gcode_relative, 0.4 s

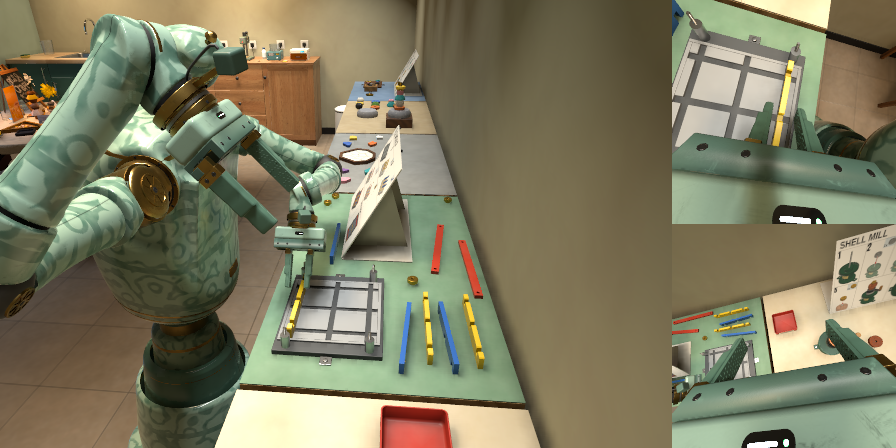R 395 -448 441, 68 -2 -73, -1 -100 2, 110. L 333 -91 81, 0 -61 -79, -100 -1 1, 30. Base. Camera 521 -925 652, -11 89 -45, 99 11 -2

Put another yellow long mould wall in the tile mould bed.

T2 G91 G1 X0.2 Y-0.2 Z16.0
